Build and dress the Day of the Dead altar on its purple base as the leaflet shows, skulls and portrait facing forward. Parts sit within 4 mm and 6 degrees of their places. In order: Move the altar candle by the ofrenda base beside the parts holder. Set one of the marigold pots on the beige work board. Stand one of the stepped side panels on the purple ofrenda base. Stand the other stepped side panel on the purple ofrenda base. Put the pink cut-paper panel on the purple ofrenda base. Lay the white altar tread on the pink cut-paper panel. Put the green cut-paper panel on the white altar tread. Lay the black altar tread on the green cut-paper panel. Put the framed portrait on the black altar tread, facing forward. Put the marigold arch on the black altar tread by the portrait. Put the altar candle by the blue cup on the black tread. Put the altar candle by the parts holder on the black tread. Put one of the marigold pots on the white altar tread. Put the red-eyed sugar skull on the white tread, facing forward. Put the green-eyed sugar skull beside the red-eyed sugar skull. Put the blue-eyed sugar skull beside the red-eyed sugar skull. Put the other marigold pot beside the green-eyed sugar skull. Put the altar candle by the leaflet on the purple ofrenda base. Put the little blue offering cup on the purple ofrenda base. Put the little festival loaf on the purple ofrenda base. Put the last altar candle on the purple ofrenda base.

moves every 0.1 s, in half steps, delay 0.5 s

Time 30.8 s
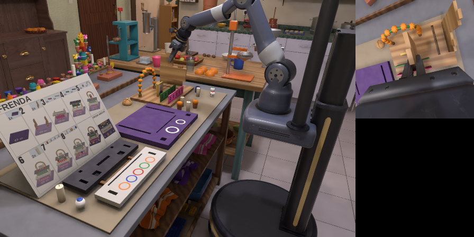C526 R491589620458590515541503591010e578500567

R496504396497500501500
R491504397497500503500
R487506397
R482508399497498501500
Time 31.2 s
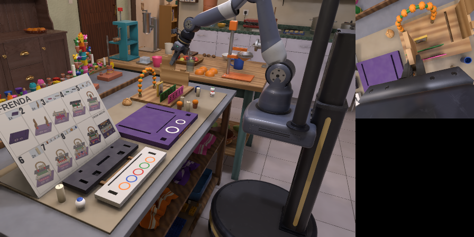C526 R493588597457589514542505591010e584493555

R474512397497498501500
R468512401497500503500
R462510405
R460512406497500501500
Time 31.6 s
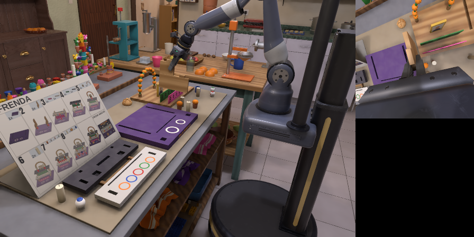C526 R491589574456589513542507591010e586491547

R453514408497498503500
R449514413
R444514415497500503500
R439516418
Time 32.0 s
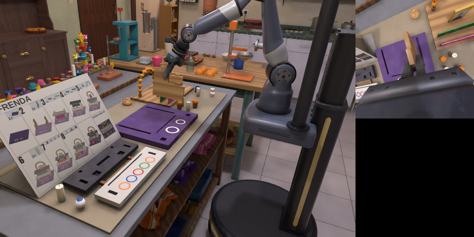C526 R484592551455589512541509591010e581493540

R433518422497500503500
R434520429497498503500
R436524436497498503500
R446526450497500503500
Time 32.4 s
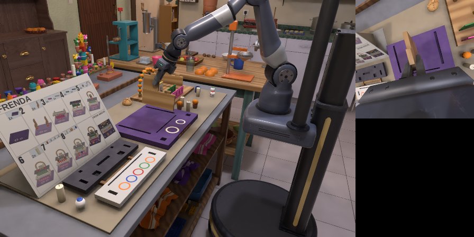C526 R473596531454588510541511591010e571498533

R461526467
R479522482
R493514495
R500506500
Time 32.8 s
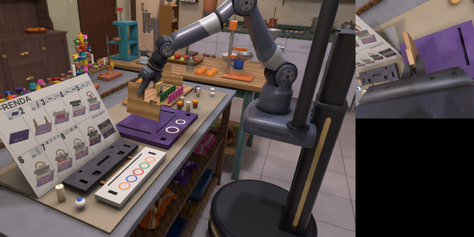C526 R458601515453588508540514591010e558508526

hold
hold
hold
hold
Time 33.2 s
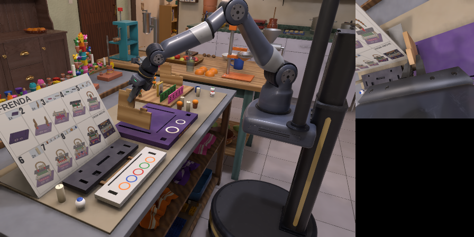C526 R452606510452587507540515590010e552514523

hold
hold
R504496501
hold
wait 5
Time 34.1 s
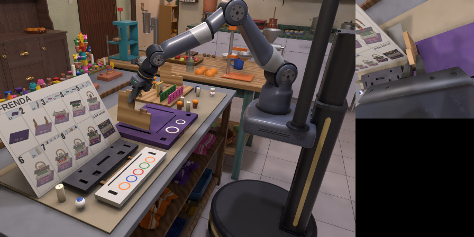C526 R452606510452587507540515590010e553514523

R503510503499500502500
R503518503501500503500
R503518503
R504510501
R505504504
R508500507
R508502503503500499500
R506504496503500497500
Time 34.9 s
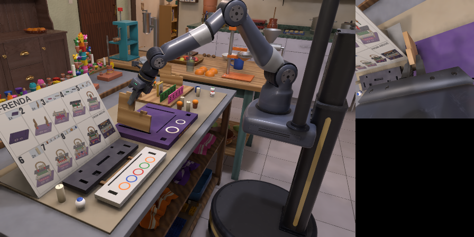C526 R452610510451587508540515590010e552515523

R501508492507500492500
R493508489510500489500
R491514488512500490500
R493516491510500489500
